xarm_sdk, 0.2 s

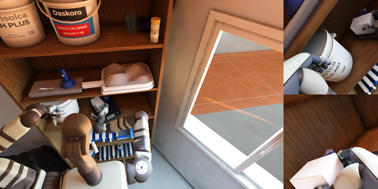R 582 9 62, 87 46 -14, 47 -88 4, 55, tips 13 7 104, 18 74 106, 3 74 105, -11 74 102. L 399 214 205, 0 0 -100, -100 0 0, 81, tips 13 10 103, 18 -89 104, 3 -89 105, -11 -90 102. Camera -189 -151 921, 69 -14 -71, -17 -98 2
right.set_servo_cartesian([581.5, 9.3, 61.6, 165.5, -81.5, 42.6])
right.set_gripper_position(579)
right.move_thumb(13.2, 6.9, 104.5)
right.move_index(17.6, 74.4, 105.5)
right.move_middle(3.0, 74.4, 105.2)
right.move_ring(-11.0, 73.8, 102.0)
left.set_servo_cartesian([398.7, 214.2, 205.2, 179.9, 0.0, -90.0])
left.set_gripper_position(850)
left.move_thumb(12.6, 10.3, 103.3)
left.move_index(17.8, -89.0, 104.3)
left.move_middle(3.4, -89.5, 105.3)
left.move_ring(-10.6, -90.1, 102.1)

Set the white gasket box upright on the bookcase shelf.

right.set_servo_cartesian([580.8, 9.2, 62.2, 167.0, -81.7, 41.2])
right.set_gripper_position(424)
right.move_thumb(14.3, 30.3, 101.5)
right.move_index(17.6, 62.0, 105.5)
right.move_middle(3.0, 66.9, 104.7)
right.move_ring(-10.8, 70.5, 101.9)
left.set_servo_cartesian([398.8, 213.9, 205.2, 179.9, 0.0, -90.0])
